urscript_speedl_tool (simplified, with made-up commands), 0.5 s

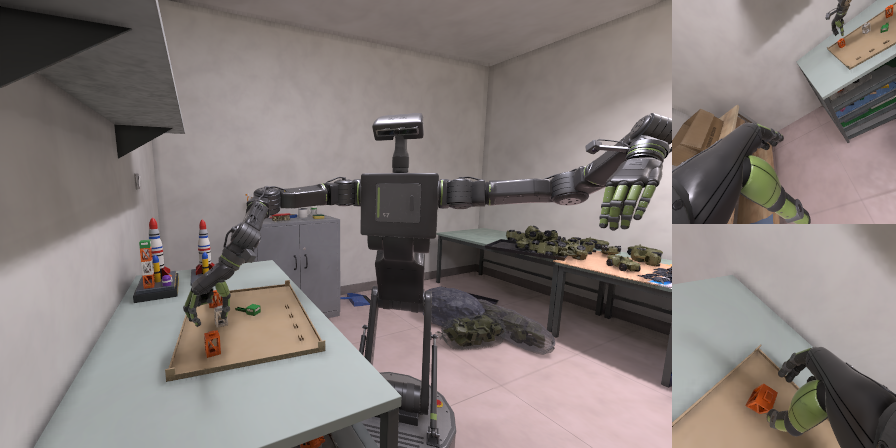R -325 355 746, 1 100 0, -86 1 -50, 48, tips 15 15 125, 24 78 126, 6 79 126, -10 40 66, -22 39 59. L 609 95 655, -1 100 0, 84 1 55, 96, tips 15 12 123, 21 -106 124, 4 -106 125, -13 -107 122, -28 -104 102. Base. Camera 459, 0 15 99, 100 0 0

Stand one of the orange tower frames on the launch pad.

right: speedl(in_tool([0.000, 0.001, 0.019, 0.00, 0.00, 0.00]), a=5)
right: rq_move(127)
right: set_thumb([0.000, 0.000, 0.000])
right: set_index([0.000, 0.000, 0.000])
right: set_middle([0.000, 0.000, 0.000])
right: set_ring([0.000, 0.000, 0.000])
right: set_little([0.000, 0.000, 0.000])
left: speedl(in_tool([0.000, 0.000, 0.000, 0.00, 0.00, 0.00]), a=5)
left: rq_move(0)
left: set_thumb([0.000, 0.000, 0.000])
left: set_index([0.000, 0.000, 0.000])
left: set_middle([0.000, 0.000, 0.000])
left: set_ring([0.000, 0.000, 0.000])
left: set_little([0.000, 0.000, 0.000])
set_base([0.000, 0.000, 0.000])
